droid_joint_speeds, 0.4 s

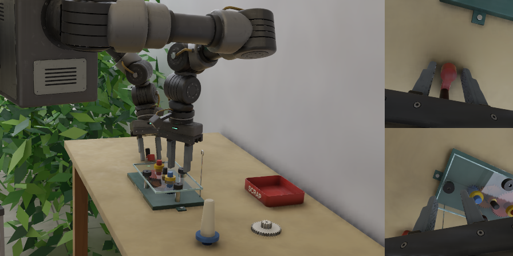R joints 88 12 -113 115 -70 -11 170, 406 -100 114, 0 0 -100, -36 93 0, 40. L joints 80 34 -125 75 -34 23 -147, 529 249 17, -11 -43 -89, -97 25 0, 44. Torso joints 844. Base. Camera -437 -1348 627, 56 79 -26, 82 -56 5

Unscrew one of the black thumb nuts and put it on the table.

[-0.13, -0.03, -0.11, -0.15, 0.11, -0.12, -0.12, 0.64, 0.16, 0.18, 0.08, 0.29, -0.12, -0.23, 0.31, 0.60, -0.004, 0.000, 0.000, 0.000]
